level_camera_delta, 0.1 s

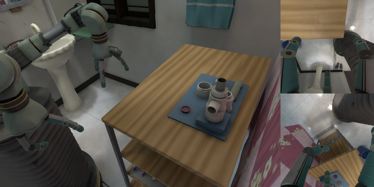R -310 391 298, 0 100 0, 15 0 99, 126, tips 0 -2 143, 96 55 128, -87 50 136. L -181 403 660, 0 100 0, -15 0 -99, 142, tips 0 82 147, 71 -41 147, -71 -41 147. Base. Camera 1399, -7 63 78, 99 10 0

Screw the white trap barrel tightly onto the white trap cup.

R500500501500500500501t500500500i501501498m500500500 L500500501500500500500 B492562429
